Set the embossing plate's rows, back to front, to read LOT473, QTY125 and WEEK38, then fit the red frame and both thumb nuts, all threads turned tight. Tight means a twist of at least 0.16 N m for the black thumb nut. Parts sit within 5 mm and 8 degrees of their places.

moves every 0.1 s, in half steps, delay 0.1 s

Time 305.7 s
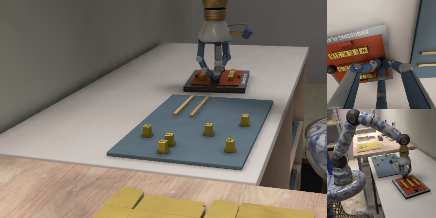C518 R533587599500600500413500450006t500490646i510506646m490506646e589487552

R501510498500624500500i501502501
R501510498500622500500
R501510498498624499500t500497501
R498510499498624499500
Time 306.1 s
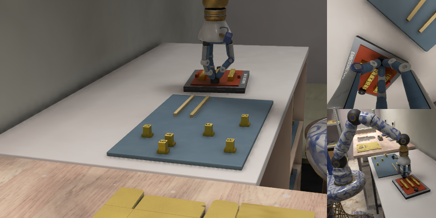C518 R533587599499600501406499535006t500490646i510506646m490506647e586487549

R498510499498624499500
R501510498500622500500m499500501
R501510498499622502500t500497502
R501510498499624502500i501502501
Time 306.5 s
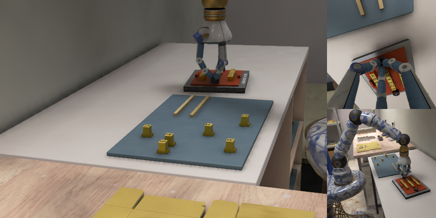C518 R533587599500600501467499594006t500489646i510506646m490506646e582488545

R500510500498624499500
R498510499498622499500
R498510499500622500500t500496501
R500510500500622500500i502501501
